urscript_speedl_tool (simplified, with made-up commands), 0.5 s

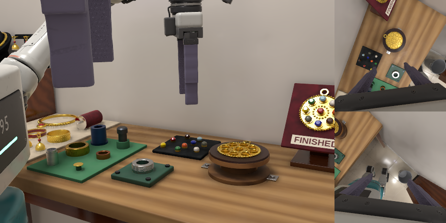R -63 28 301, 0 100 0, 5 0 -100, 128. L 39 158 786, 0 100 0, 7 0 -100, 100. Base. Camera 331, -1 24 97, 100 3 0

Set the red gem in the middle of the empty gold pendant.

right: speedl(in_tool([0.000, 0.000, 0.000, 0.00, 0.00, 0.00]), a=5)
right: rq_move(0)
left: speedl(in_tool([-0.016, -0.119, 0.034, 0.00, 0.00, -0.14]), a=5)
left: rq_move(135)
set_base([0.000, 0.000, 0.000])
